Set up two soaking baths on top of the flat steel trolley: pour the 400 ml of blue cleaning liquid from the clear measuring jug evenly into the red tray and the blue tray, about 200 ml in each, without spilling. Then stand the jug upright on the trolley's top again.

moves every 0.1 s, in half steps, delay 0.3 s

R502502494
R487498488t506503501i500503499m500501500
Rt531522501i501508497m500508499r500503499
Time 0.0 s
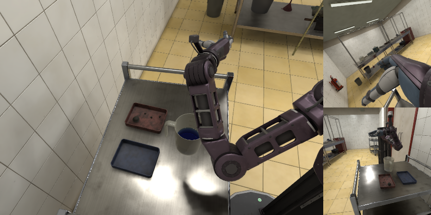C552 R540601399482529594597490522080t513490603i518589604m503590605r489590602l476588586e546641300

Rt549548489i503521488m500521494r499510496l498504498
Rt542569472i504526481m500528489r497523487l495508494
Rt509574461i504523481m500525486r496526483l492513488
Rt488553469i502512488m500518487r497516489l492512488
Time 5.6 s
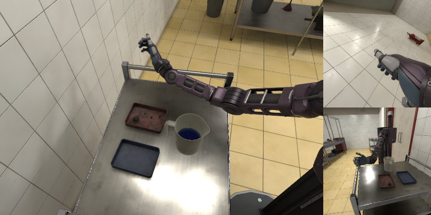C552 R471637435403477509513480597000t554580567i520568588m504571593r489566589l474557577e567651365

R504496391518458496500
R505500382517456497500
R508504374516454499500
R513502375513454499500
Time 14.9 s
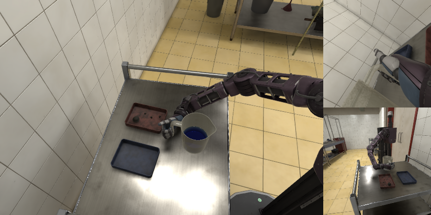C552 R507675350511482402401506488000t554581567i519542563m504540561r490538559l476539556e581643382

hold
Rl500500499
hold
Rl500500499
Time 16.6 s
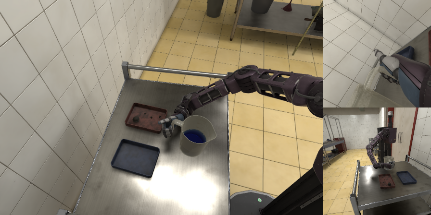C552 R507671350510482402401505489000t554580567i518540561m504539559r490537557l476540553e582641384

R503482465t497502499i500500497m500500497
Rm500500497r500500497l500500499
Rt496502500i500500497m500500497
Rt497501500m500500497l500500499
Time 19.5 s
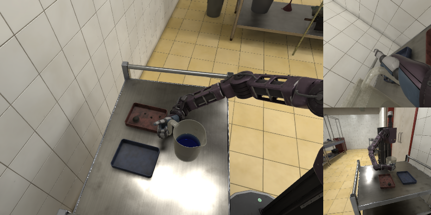C552 R503675351510482402401506489000t554580567i520540561m504540569r490538566l476539557e577644380

Ri500500505m500506507r500507507l500500504
Ri499500504m500504506r501506506l500500504
Ri499500504m500503505r501504505l500500504
Ri500500504m500501504r500501504l500501504
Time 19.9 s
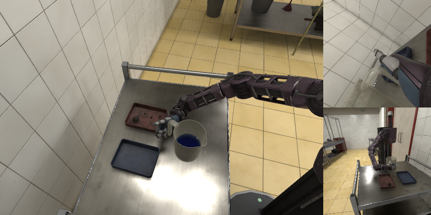C552 R503675351510483402401506488000t554580567i519542570m504546580r490544577l475541564e577644380

R504476451495494504500i500499504m500500504r499499504l500501504
R503476452495496504500i500499503m500499504r499498503l500501504
R502476454496500505500i500499503m500499504r500499503l500501504
R500476456498504503500i500499504m500500504r500500504l500501504
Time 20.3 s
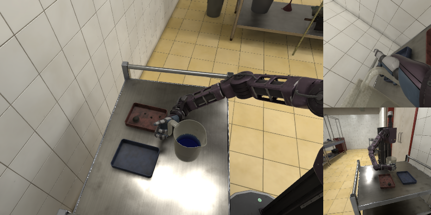C552 R503675351510482402401506489000t554580567i518542575m504551587r491550584l475541569e577644379

R501476458498508503500i500500504m500501504r500501504l500501504
R500478463498514503500i500500504m500502504r500501504l500502503
R501480468498518503500i500501504m499503504r500502504l500502503
R500480473499520502500i500501504m499503504r500502504l500502503
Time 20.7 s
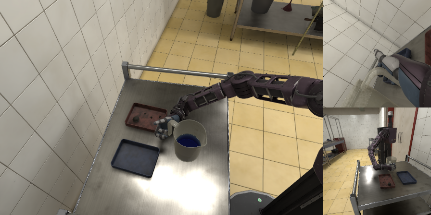C552 R502675351507483402400505492000t554580567i518541580m504550593r490549589l475543575e579644380

R503482475499520502500i499501504m500503504r500503504l500502503
R505484476499520502500i499501504m500503504r500503504l500502503
R507486478497520500500i500502504m500503504r500504503l499502503
R507488480497522500500i500502504m500503503r500504503l499502503
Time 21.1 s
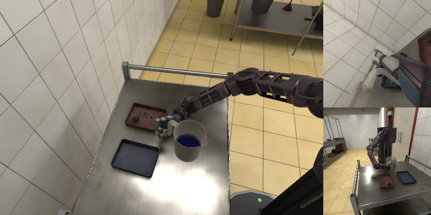C552 R501674353493485401400505506000t554580567i518542585m503553598r490551594l475545579e584643384

R509490482498522499500i500502504m500504503r499504503l499502503
R512492484498524499500i500502504r499504503l500503503
R513494485498520499500i500503504r500503502l500503503
R515496483498516499500i500503504l500503502
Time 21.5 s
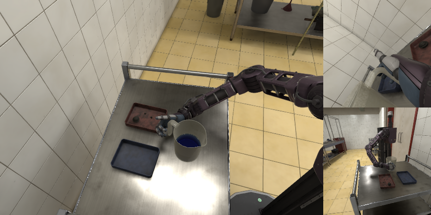C552 R501674354478486404403505522000t554580567i518544591m503557603r490556599l475548583e590642386

R512498484500510500500i500503503l499503502
R509498484500508500500i500503503l499503502
R507500488i500503503l499503502
R505502486i500503503l499503502
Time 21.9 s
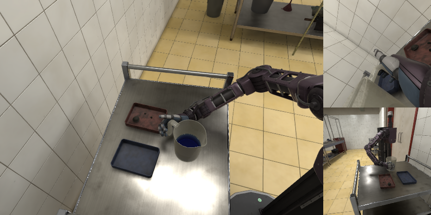C552 R503674354464488407407507535000t554580567i518547596m504560605r490560602l474552587e597643387

R503502490i500504503l500503502
Ri500504503l500503502
Ri500504503l500504501
Ri500504502l500505501
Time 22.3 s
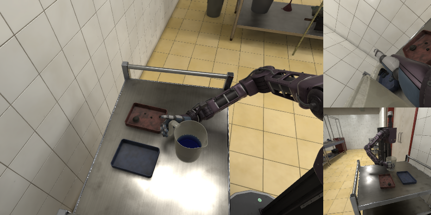C552 R505673354461488409408506538000t554580567i518551600m504560605r490560602l473556589e600644387

Ri500504502l499505501
Rl499504501
Ri500502501l498504501
Rl498502500
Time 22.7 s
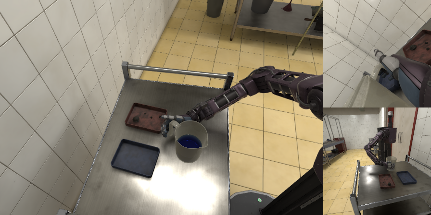C552 R505673353462488408408506538000t554580567i518557604m504560605r490560602l473561591e600644387

Rl498499500
R499504492l500497499
Rl501496499
Rl502498500
hold
R500500490i500494500m500493500r500494500l500494500
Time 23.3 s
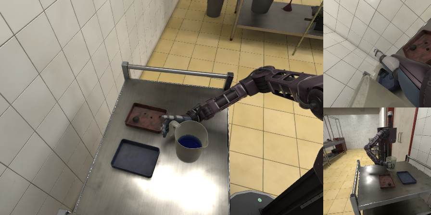C552 R505673353462488408408506538000t554580567i518560605m504560605r490560602l470565592e600644387

Ri500489498m500488497r500487496l499486499
Ri500485496m500486494r500486495l500486498
Ri500485495m501486493r500486494l502487497
Ri499486493m501487492r501487493l504488496
Ri499487492m500488491r502488492l504489495
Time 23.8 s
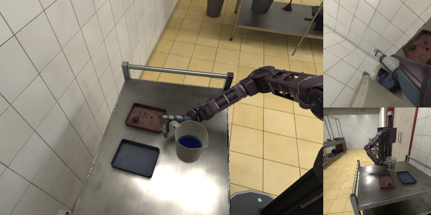C552 R505674354462488409408506538000t554580567i518554605m503554604r490554601l471557592e600644387

Ri499489492m500489490r502489491l504489494
Ri499492493m499490490r502490490l504490493
Ri499495494m501491489r501491490l504491493
Ri500497495m500492489r501492489l503491492
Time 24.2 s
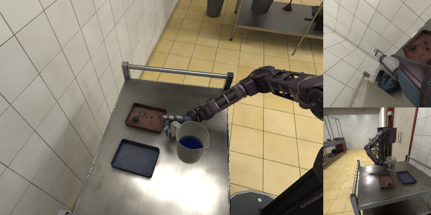C552 R505674353462488408408506538000t554580567i517535597m504537594r491536592l474540587e600644387

Ri500498496m501495490r501493489l502492491
Ri500498496m500497492r501495490l502493491
Ri500499496m500499494r500497492l503494491
Ri500499496m500501495r500499494l505495490
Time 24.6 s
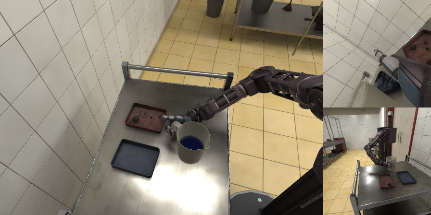C552 R505674353462488408408506538000t554580567i516527588m504525581r493524579l479529578e600644387

Ri500499496m500501495r500501495l505497490
Ri500499496m500501496r500501496l505499493
Ri500500496m500502496r500502496l502502497
Ri500500496m500502496r499502496
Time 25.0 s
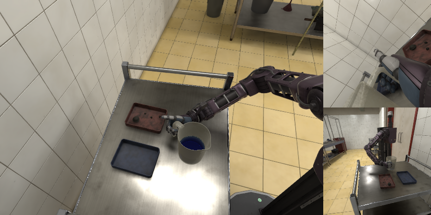C552 R505674353462488408408506538000t554580567i516525583m505522571r493520568l482520567e600644387

Ri500500496m500502496r499502496
R499502492i500500496m500502496r499501495l501501499
Ri500500496m500502496r499501495
Ri500500496m500502496r499502495l501501498
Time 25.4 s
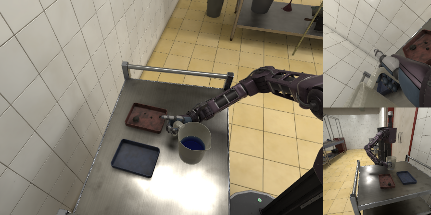C552 R505674353462488408408506538000t554580567i516525578m505525566r494522563l486521560e600644387

Ri500501496m500503496
Ri500501496m500503497r499502496l501501499
Ri500501496m500503497r499502496
Ri500501496m500503497r499502496
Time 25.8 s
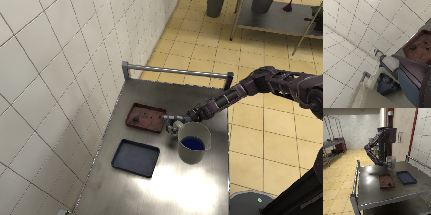C552 R505674353462488408408506538000t554580567i516525573m505527561r493524559l486522558e600644387

Ri500501496m500503497r499502496l502501500
Ri500501496m500503496r499502496
Ri500502496r499502496l501500500
Ri500502496m500503496r499502496l501500501
Ri500502497r498502496
Ri500502497r498503497
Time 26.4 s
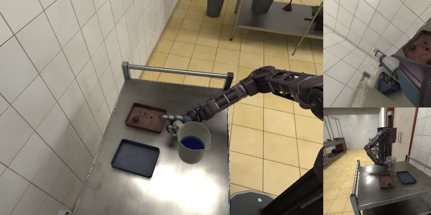C552 R505674354461488409408506538000t554580567i516527565m505531557r494526556l487524555e600644387

hold
hold
hold
hold
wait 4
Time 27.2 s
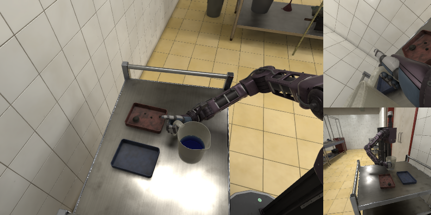C552 R505674354461488409408507538000t554580567i516530559m505531556r493527555l486525554e600644387

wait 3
R498498489
R498496489
R497494490
R499492492
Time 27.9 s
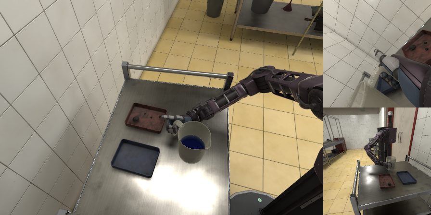C552 R505674354461488409408507538000t554580567i516530559m505531556r493527555l486525554e600644387

R499490492
R499488492
R499488492m500504498r499502496
R499488492
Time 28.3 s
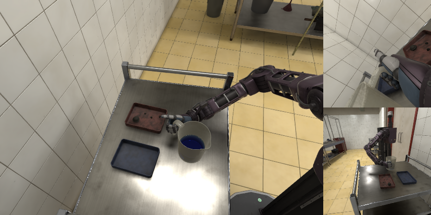C552 R505672353462488408408506538000t554581567i516530559m504531555r493527555l486525554e600644387

R499488492m501504498
R499490492500502497500
R500492490
R500496490m501504498
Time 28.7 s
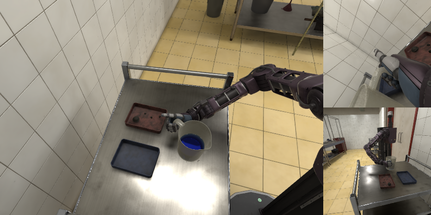C552 R505670354462487409408506538000t554580567i516530559m504532556r493527555l486525555e601643388

R500496490
hold
hold
R500502490499502494500
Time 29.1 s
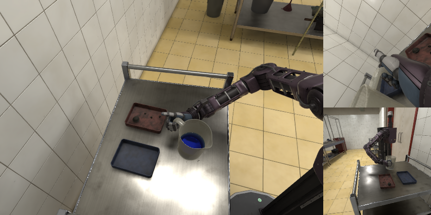C552 R505669354461488409408505538000t554580567i516530559m505532556r493527554l486525555e601642389

hold
hold
R499496492498500496500
R498490493
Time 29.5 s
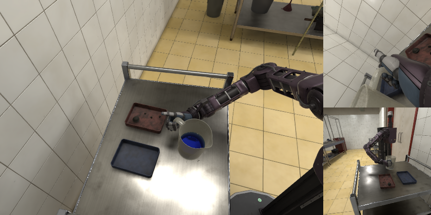C552 R505668354461488409408506539000t554580567i516530559m505532556r493527554l486525555e601642389

R495482496498502496500
R492478501498506496500
R487472511500510497500
R483468517501512498500
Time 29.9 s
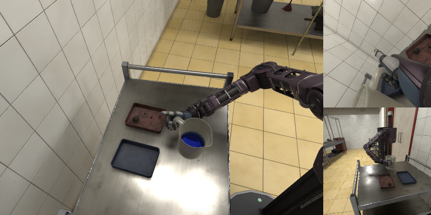C552 R505667354461488409408506538000t554580567i516530559m505532556r493527554l486525555e601641389

R477466528501516498500
R471466536503520500500
R466468542502522501500
R466470547503524502500
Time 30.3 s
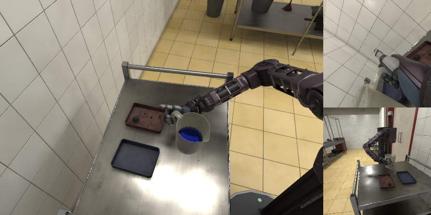C552 R502661358456489411410505543000t554580567i516530559m505532556r493527554l486525555e602639391

R466472547503526502500
R467474548504528501500
R468478546504528501500
R470480545506526502500
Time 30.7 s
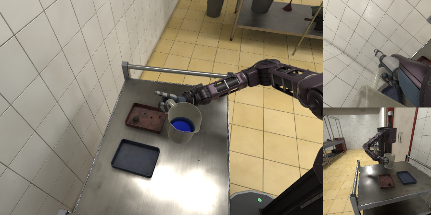C552 R495655369445490417417501555000t554580567i516530559m505532556r493527554l486525555e602638391

R470480540508526503500
R471480536509524504500
R473482530509524504500
R475482527509522504500
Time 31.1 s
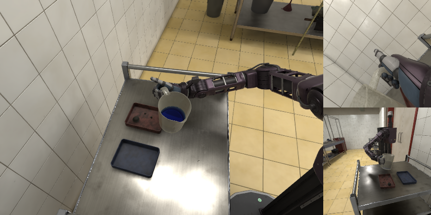C552 R489651383431491428428495569000t554580567i516530559m505532556r493527554l486525555e602642389

R476482522509522504500
R477480518512522504500
R479480512512520504500
R480478507514518505500
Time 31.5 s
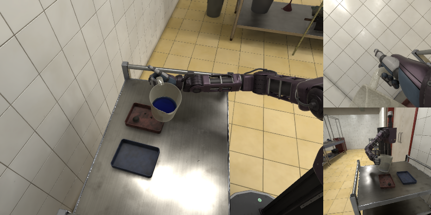C552 R484648396420493440441487580000t554580567i516530559m505532556r493527554l486525555e599647385

R480474503515518506500
R482468501517518507500
R484464495518516509500
R483462490518514509500
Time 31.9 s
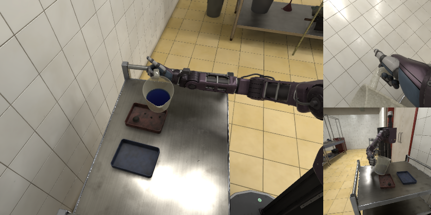C552 R480647408411497454455479587000t554580567i516530559m505532556r493527554l486525555e595651381

R483460485521514508500
R483458480523512509500
R484456471524510511500
R486456462524508511500
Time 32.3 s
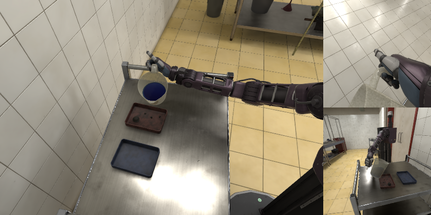C552 R478648417405501468469467589000t554580567i516530559m505532556r493527554l486525555e590654377

R487454453523504509500
R485450447523500509500m499503497r498503497
R484448441520496510500
R485444437516496512500m499503496
